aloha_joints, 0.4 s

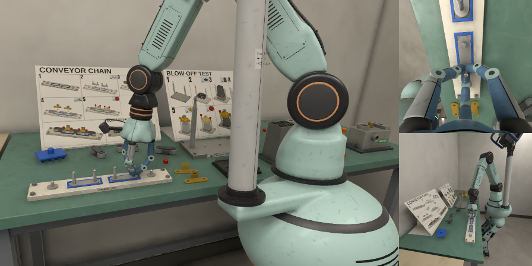R joints -49 28 122 1 21 81, 245 343 36, -2 12 -99, 84 -54 -9, 2, tips 0 -8 146, 8 4 147, -8 5 146. Torso joints 290. Base. Camera -490 492 394, 86 -40 -31, -40 -91 7
[-0.857, 0.490, 2.136, 0.018, 0.363, 1.413, 0.01, 0.000, -0.008, 0.146, 0.008, 0.004, 0.147, -0.008, 0.005, 0.146, 0.290, 0.000, 0.000, 0.000]

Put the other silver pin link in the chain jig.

[-0.876, 0.484, 2.159, -0.068, 0.323, 1.509, 0.00, 0.000, 0.004, 0.139, -0.010, -0.005, 0.135, 0.008, -0.003, 0.136, 0.290, 0.000, 0.000, 0.000]
